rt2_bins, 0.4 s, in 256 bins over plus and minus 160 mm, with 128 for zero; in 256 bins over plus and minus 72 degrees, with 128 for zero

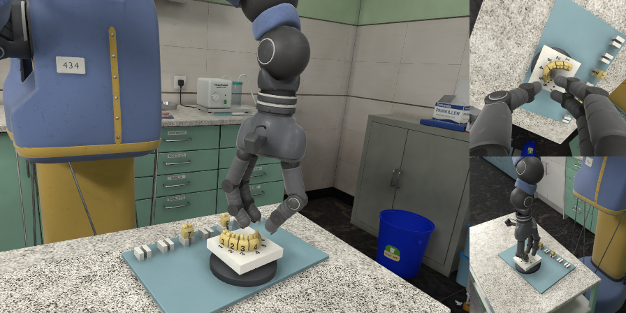R 697 192 957, -3 -4 -100, -86 -51 4, 18, tips 0 -22 176, 15 21 178, -15 16 177. Base. Camera 1118 -103 1201, -84 48 -27, 48 88 6

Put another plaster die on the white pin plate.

0 69 132 132 131 125 93 221 128 128 128 128 128 128 128 129 129 128 128 128
